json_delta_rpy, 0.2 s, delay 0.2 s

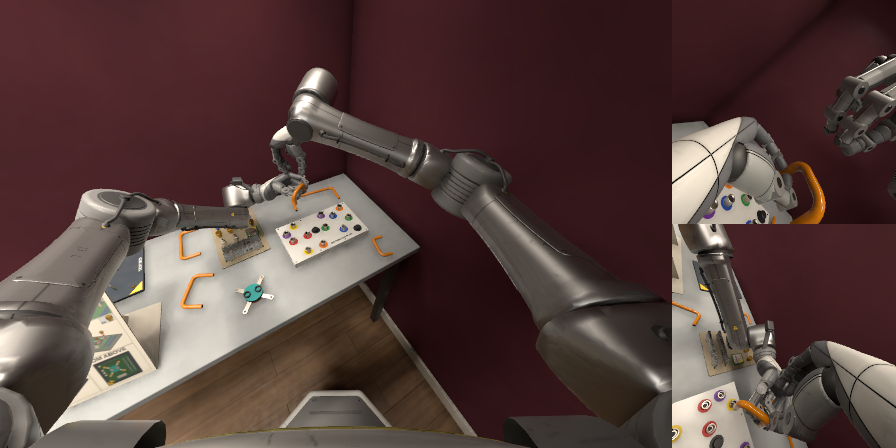R 686 117 1091, 11 -11 -99, 45 89 -5, 29, tips 15 28 134, 26 73 136, 7 73 135, -11 44 71. L 707 95 998, -45 -89 -3, -88 45 -14, 0, tips 18 -41 122, 19 -63 123, 7 -49 68, -11 -47 60. Base. Camera 138 1 1457, 68 -1 -74, -1 -100 0

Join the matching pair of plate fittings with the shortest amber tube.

{"left": {"position": {"x": 1.2, "y": -0.4, "z": 0.2}}}
